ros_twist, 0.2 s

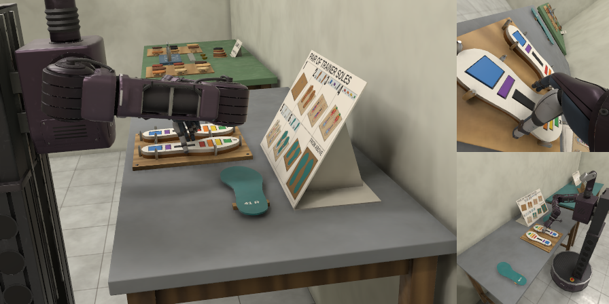R 292 227 37, 21 -3 -98, 18 98 0, 81, tips 13 -9 104, 20 87 105, 5 87 105, -9 34 52, -18 33 47. Base. Camera 252 -1132 502, 10 93 -34, 99 -13 -5

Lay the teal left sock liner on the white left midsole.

twist: {linear: {x: -0.001, y: -0.003, z: 0.050}, angular: {x: 0.00, y: 0.00, z: 0.00}}
gripper: {position: 0.081}
thumb: {thumb_x: -0.006, thumb_y: -0.003, thumb_z: 0.001}
index: {index_x: 0.000, index_y: 0.000, index_z: 0.000}
middle: {middle_x: 0.000, middle_y: 0.000, middle_z: 0.000}
ring: {ring_x: 0.000, ring_y: 0.000, ring_z: 0.000}
little: {little_x: 0.000, little_y: 0.000, little_z: 0.000}
cmd_vel: {linear: {x: 0.000, y: 0.000}, angular: {z: 0.00}}
